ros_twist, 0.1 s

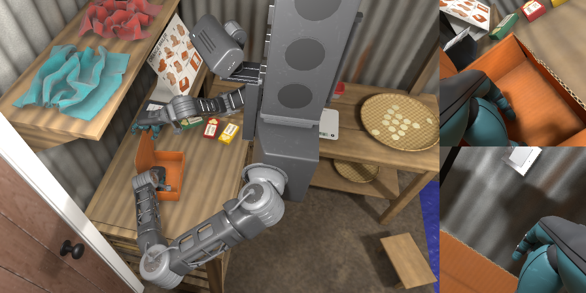R 509 -46 272, 37 4 -93, 92 12 38, 38, tips 15 10 125, 15 82 125, 6 43 74, -10 40 66. L 453 21 28, 0 -1 -100, -12 99 -1, 20, tips 15 -22 124, 15 -72 126, 7 -43 74, -10 -40 66. Base. Camera 65 652 1216, 12 -59 -80, -98 -19 -2

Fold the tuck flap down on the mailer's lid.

right_twist: {linear: {x: 0.005, y: 0.004, z: 0.001}, angular: {x: 0.00, y: 0.00, z: 0.00}}
right_gripper: {position: 0.038}
right_thumb: {thumb_x: 0.000, thumb_y: 0.000, thumb_z: 0.000}
right_index: {index_x: 0.000, index_y: 0.000, index_z: 0.000}
right_middle: {middle_x: 0.000, middle_y: 0.000, middle_z: 0.000}
right_ring: {ring_x: 0.000, ring_y: 0.000, ring_z: 0.000}
left_twist: {linear: {x: 0.000, y: 0.000, z: 0.000}, angular: {x: 0.00, y: 0.00, z: 0.00}}
left_gripper: {position: 0.027}
left_thumb: {thumb_x: 0.000, thumb_y: 0.000, thumb_z: 0.000}
left_index: {index_x: 0.000, index_y: 0.000, index_z: 0.000}
left_middle: {middle_x: 0.000, middle_y: 0.000, middle_z: 0.000}
left_ring: {ring_x: 0.000, ring_y: 0.000, ring_z: 0.000}
cmd_vel: {linear: {x: 0.000, y: 0.000}, angular: {z: 0.00}}
